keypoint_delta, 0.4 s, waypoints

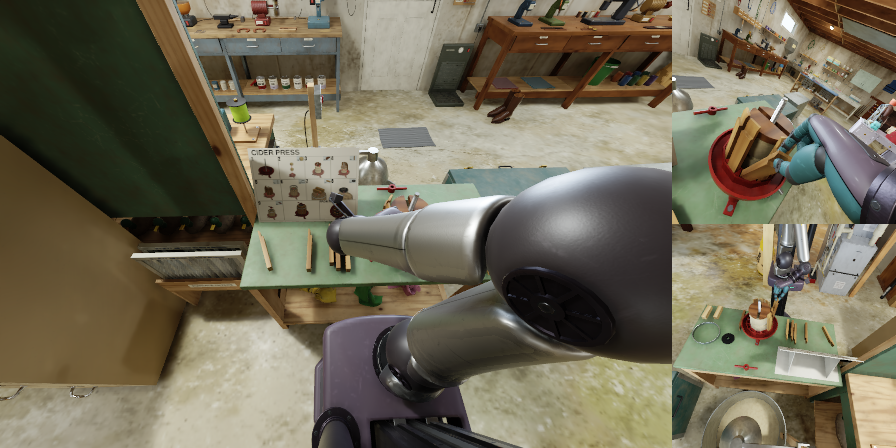R 149 527 378, 20 92 33, 84 -34 42, 0, tips 15 37 124, 17 56 125, 6 45 63, -10 43 56, -22 42 50. Base. Camera 773, 0 81 59, 100 0 0

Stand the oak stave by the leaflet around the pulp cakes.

R533494561475511454476519455t501508498i501492497m500500501r500500500l500500500 B500500500
